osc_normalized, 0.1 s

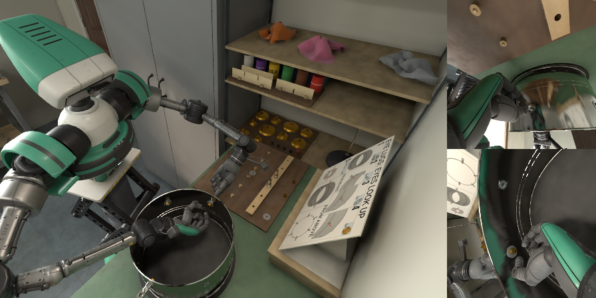R 444 -66 112, 20 98 -1, 58 -13 -80, 11, tips 18 28 107, 17 66 108, 6 43 74, -10 40 66, -21 39 60. L 467 0 115, -22 -97 0, 31 -7 95, 0, tips 14 -39 125, 16 -55 125, 7 -44 65, -10 -42 58, -22 -41 53. Base. Camera 652 -504 833, -22 70 -68, 95 30 0

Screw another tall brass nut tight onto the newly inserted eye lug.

[0.000, 0.000, 0.000, 0.000, 0.000, 0.000, 0.76, 0.000, 0.000, 0.000, 0.000, 0.000, 0.000, 0.000, 0.000, 0.000, 0.000, 0.000, 0.000, 0.000, 0.000, 0.000, 0.000, 0.000, 0.000, 0.000, 0.000, 0.000, 0.99, 0.000, 0.000, 0.000, 0.000, 0.000, 0.000, 0.000, 0.000, 0.000, 0.000, 0.000, 0.000, 0.000, 0.000, 0.000, 0.000, 0.000, 0.000]
